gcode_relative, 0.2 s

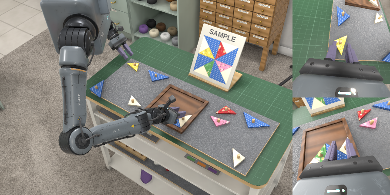R 396 -138 72, 55 62 -55, 75 -66 0, 30. L 105 300 72, 60 -50 -62, -64 -77 0, 30. Base. Camera 420 -1189 1217, -12 70 -70, 99 7 -9

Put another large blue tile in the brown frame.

T1 G91 G1 X-40.6 Y17.3 Z6.2 A-0.3 B0.4 C6.7 S29.7
